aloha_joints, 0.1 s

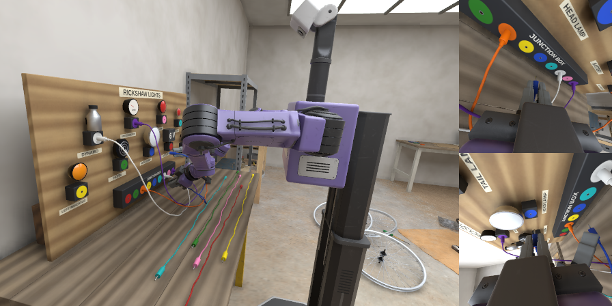R joints 91 49 64 116 -47 43 20, 582 -49 210, 80 59 -8, -5 -7 -100, 12. L joints 93 22 57 103 -1 56 -49, 580 -12 83, 77 -33 -55, 3 -83 55, 12. Torso joints 779. Base. Camera 192 827 435, 17 -96 -22, -98 -19 6
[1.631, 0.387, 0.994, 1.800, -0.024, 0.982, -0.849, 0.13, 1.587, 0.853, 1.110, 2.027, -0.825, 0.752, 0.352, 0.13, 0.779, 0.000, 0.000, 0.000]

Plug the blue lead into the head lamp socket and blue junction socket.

[1.604, 0.381, 1.012, 1.672, -0.003, 0.818, -0.835, 0.00, 1.507, 0.760, 1.193, 1.828, -0.992, 0.653, 0.565, 0.00, 0.779, 0.000, 0.000, 0.000]
